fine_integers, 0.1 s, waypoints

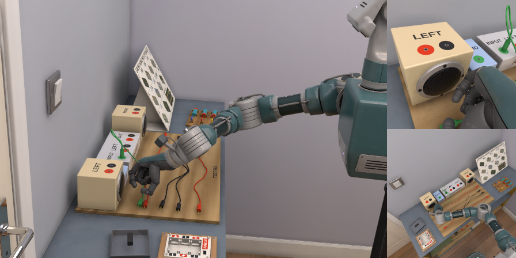R 652 70 53, 32 36 -88, 76 -65 1, 13, tips 17 27 107, 17 67 108, 6 44 74, -10 40 66, -21 39 60. Base. Camera 379 1306 776, 10 -92 -38, -99 -13 6
65196,6977,5283,-26023,-11955,-6731,1332,1678,2691,10663,1734,6690,10782,643,4356,7426,-1010,3999,6600,-2128,3938,5977,0,0,0

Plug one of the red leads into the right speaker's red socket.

65202,5034,7138,-26021,-11956,-6731,1346,1682,2686,10664,1725,6639,10704,567,4361,7454,-942,4010,6473,-2102,3936,5975,6,-71,3
